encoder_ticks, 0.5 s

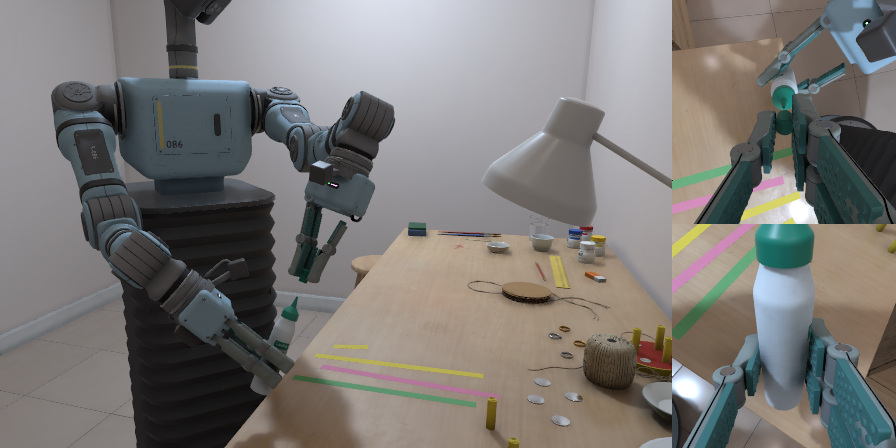R joints 45 -5 50 39 -76 101, 567 -12 839, 26 68 -69, 96 -24 13, 29. L joints 70 -8 40 23 -104 140, 562 49 969, 3 -43 -90, -81 -54 23, 12. Torso joints 322. Camera 1191 -236 1183, -87 45 -21, 46 89 0
2559,1987,2618,2493,1184,3192,29,2849,1963,2507,2313,860,3641,12,322

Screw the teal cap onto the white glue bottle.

2559,1987,2620,2494,1183,3193,27,2852,1961,2470,2316,887,3627,8,322
